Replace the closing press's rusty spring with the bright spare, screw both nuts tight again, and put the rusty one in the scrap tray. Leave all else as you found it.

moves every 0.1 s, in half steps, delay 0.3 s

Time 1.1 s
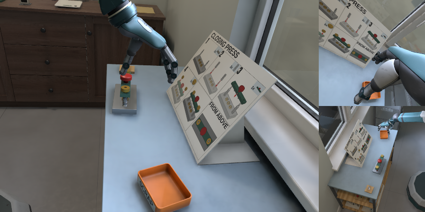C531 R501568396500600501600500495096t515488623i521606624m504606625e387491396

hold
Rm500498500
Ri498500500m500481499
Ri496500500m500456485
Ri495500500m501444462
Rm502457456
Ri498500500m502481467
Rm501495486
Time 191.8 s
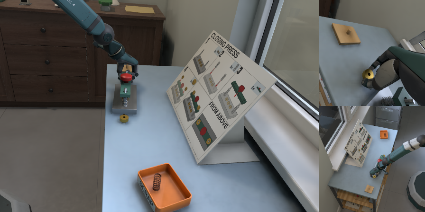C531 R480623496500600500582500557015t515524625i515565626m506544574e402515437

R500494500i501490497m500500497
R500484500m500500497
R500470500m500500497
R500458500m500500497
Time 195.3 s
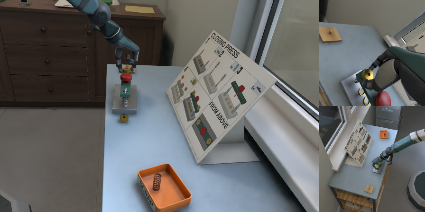C531 R481602479500600499587500550019t515521624i516567625m507544566e394501426

Rt498510500i503491499
Rt506512500i496489498
Rt510512499i493488497m500500501
Rt510507500i493491497
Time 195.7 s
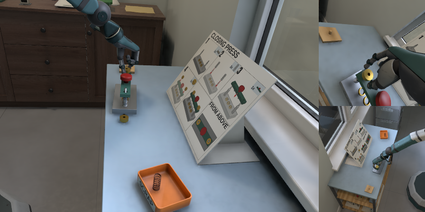C531 R481602479500600499587500550010t498527624i532561626m507544568e394501425

hold
Rt510506499i493491496
Rt511507498i493492496
Rt512507498i492492496m500500501
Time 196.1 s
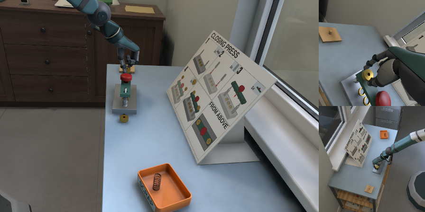C531 R481602479500600500587500550005t501531625i530558626m507544570e394501425

Rt513508497i493491496
Rt512509497i494490496
Rt511511497i495489496
Rt509512497
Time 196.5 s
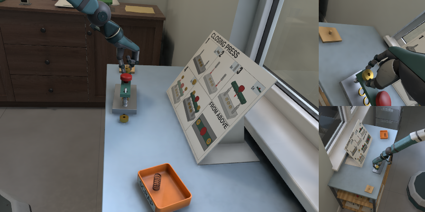C531 R481602479500600499587500550011t506527625i523562626m507544570e394501426

Rt504499500i497501500
Rt502496500i499504500
Rt501495500i500505500
Rt496497500i505503500
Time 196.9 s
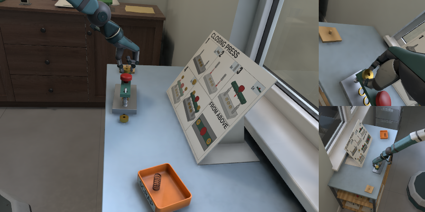C531 R481602479500600499587500550014t514525624i516563625m507544570e394501426

Rt489501500i511499500
Rt484506500i515494500
Rt486508500i513492500
Rt494509499i506492499
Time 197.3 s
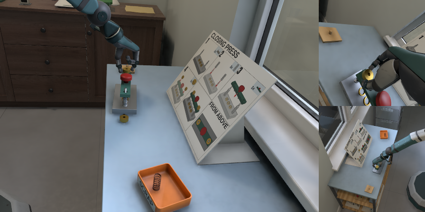C531 R481602479500600499587500550021t513520624i518568626m507544571e394501426

Rt503511499i498490498
Rt508512499i493488497
Rt510508500i493490497
hold
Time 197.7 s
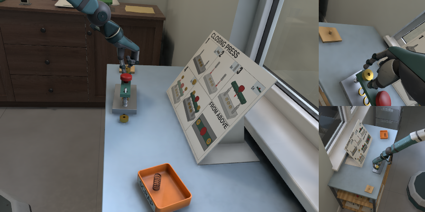C531 R481602479500600499587500550008t499529624i532560625m507544571e394501426

Rt510507500i493491497
Rt511507499i493492497
Rt512507498i493492496
Rt513508498i493491496
